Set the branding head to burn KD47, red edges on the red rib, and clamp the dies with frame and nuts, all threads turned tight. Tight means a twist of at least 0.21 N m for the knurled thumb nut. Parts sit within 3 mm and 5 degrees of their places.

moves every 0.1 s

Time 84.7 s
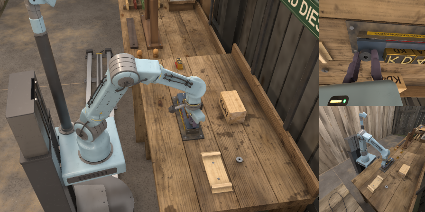C543 R535758500500600501469499595025e468667473

R505500500500556501500
R505500499500556500500
R505500498500555500500
R505500497500556501500
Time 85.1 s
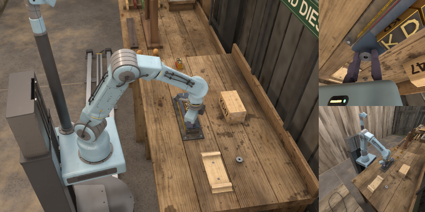C543 R537759500500600501540499592025e469667479

R504500496500556501500e502500508
R503500495500556500500e501500507
R502500495500554500500e501499508
R501500494500556500500
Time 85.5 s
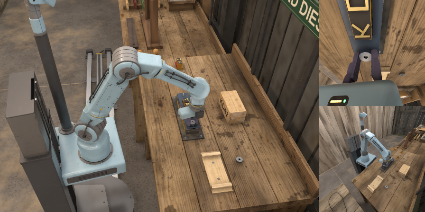C543 R539759497500600500598500522025e470667483

R500500494500555500500
R499500494500555500500
R498500494500556500500
R498500495500550500500
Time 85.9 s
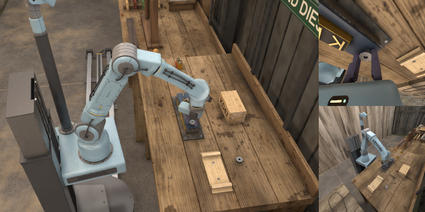C543 R539759495499600500587501452025e469666488

R498500496500541500500
R498500497500527500500
R500500499500510500500
hold
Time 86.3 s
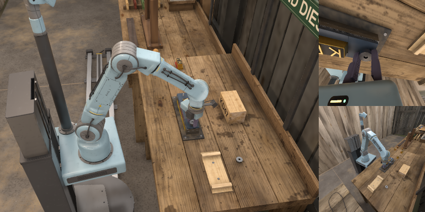C543 R538759494499600500561501421025e468665490

hold
R501500499500500500511
hold
hold
hold
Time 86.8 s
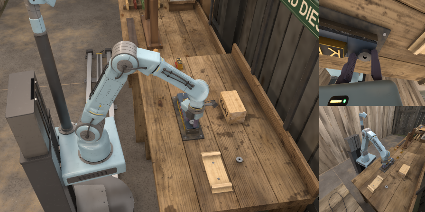C543 R538759494499600500560501420036e468665490

R500500500500495500500
R503500500500481500500e502502493
R506500501500466500500
R506500504500454500500
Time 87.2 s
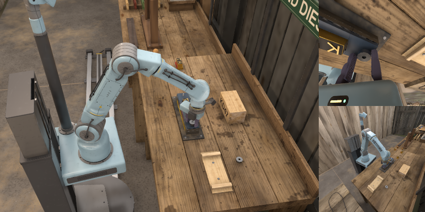C543 R539759494499600500580501440036e469666488

R504500507500447500500
R502500509500443500500
R500500509500445500500e502502489
R498500509500444500500e501501488
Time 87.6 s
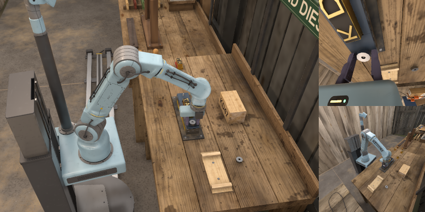C543 R540759498500600501599500516036e470667484

R497500507500444500500e500501489
R495500507500443500500
R493500506500443500500
R493500504500444500500
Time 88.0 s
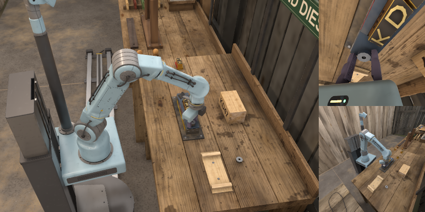C543 R538759500500600501553499584036e470667480

R492500503500444500500
R491500501500444500500e497500486
R491500499500444500500e497501484
R492500497500444500500e496502485
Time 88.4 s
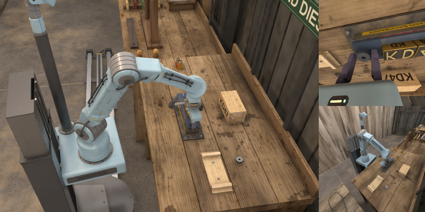C543 R535759501499600501472499596036e468667474

R493500496500446500500e497502485
R494500494500446500500e497502484
R495500493500447500500e498503483
R499500494500453500500e500505484
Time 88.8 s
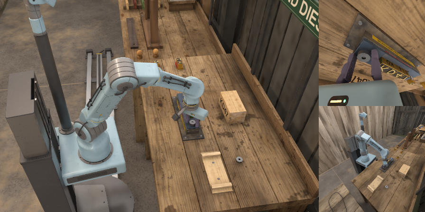C543 R532758499499600501412499547036e467668468

R502500494500462500464e503506486
R503500496500479500500
R501500499500493500500
R500500501500499500500
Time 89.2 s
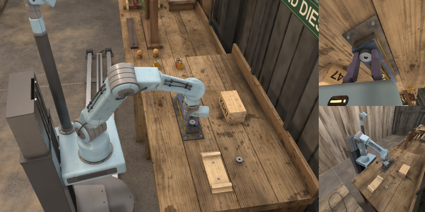C543 R533758497499600501401499513026e468670464

R499500501500502500500
R500501502500515500500
R500501504500530500500
R502501505500543500500
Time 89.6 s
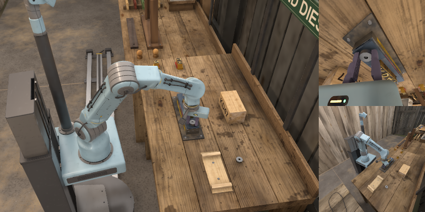C543 R533758498499600501406499533025e468669466

R503501505500552500500
R504501505500556500500e501497515
R505501504500556500500e502498514
R506501503500556500500e502498514
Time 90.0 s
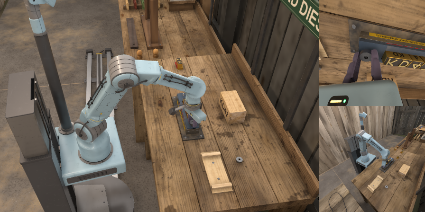C543 R534759500499600501457499590025e468668473

R507501501500556500500e503498514
R507501500500554500500e503499513
R506501498500554500500e502499512
R506501497500555500500e502500511
